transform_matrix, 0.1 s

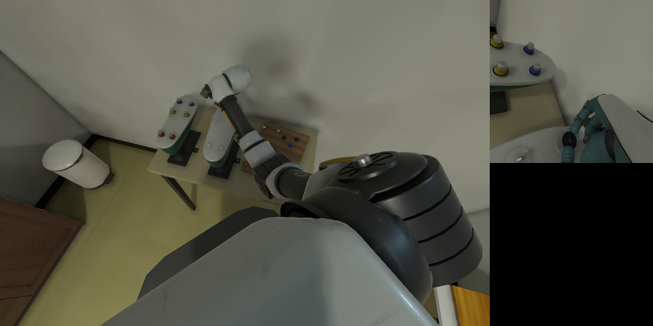R 588 -289 193, 0 0 -100, 100 -9 0, 10, tips 18 29 107, 18 63 108, 6 44 64, -10 42 58, -22 42 52. Base. Head -33 61. Camera 47 -39 785, 40 -26 -88, -54 -84 0
matrix: 0.089 0.996 -0.001 0.588 0.996 -0.089 0.002 -0.289 0.002 -0.001 -1.000 0.193; gripper: 0.010; thumb: 0.018 0.029 0.107; index: 0.018 0.063 0.108; middle: 0.006 0.044 0.064; ring: -0.010 0.042 0.058; little: -0.022 0.042 0.052
base: 0.000 0.000 0.000
head: -0.576 1.067

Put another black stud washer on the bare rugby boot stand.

matrix: 0.087 0.996 -0.001 0.588 0.996 -0.087 0.002 -0.289 0.002 -0.001 -1.000 0.187; gripper: 0.000; thumb: 0.018 0.032 0.105; index: 0.019 0.059 0.106; little: -0.021 0.042 0.052
